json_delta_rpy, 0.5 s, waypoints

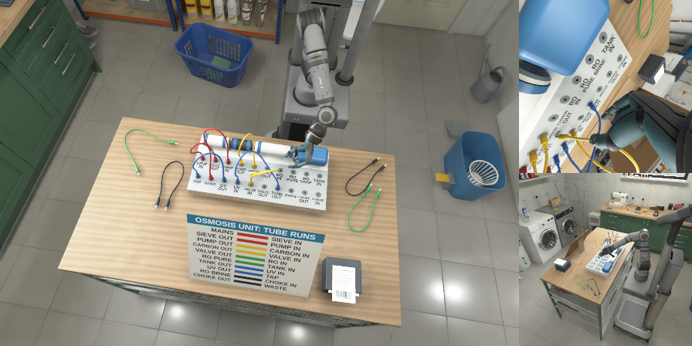R 479 -59 150, 21 -84 -49, 73 47 -50, 17, tips 12 18 105, 13 60 106, 5 37 62. Base. Camera 1069 -107 1191, -45 -5 -89, -14 99 2

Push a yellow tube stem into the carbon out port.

{"arm": {"position": {"x": 10.9, "y": -83.6, "z": -69.0}, "rotation": {"roll": -6.8, "pitch": 8.6, "yaw": 5.3}, "grip": 0.21, "thumb": {"thumb_x": 0.1, "thumb_y": -0.7, "thumb_z": -0.2}, "index": {"index_x": -0.2, "index_y": -0.1, "index_z": 0.0}, "middle": {"middle_x": 0.4, "middle_y": 0.1, "middle_z": 0.1}}, "base": {"forward": 0.0, "left": 0.2, "turn_left": 0.0}}
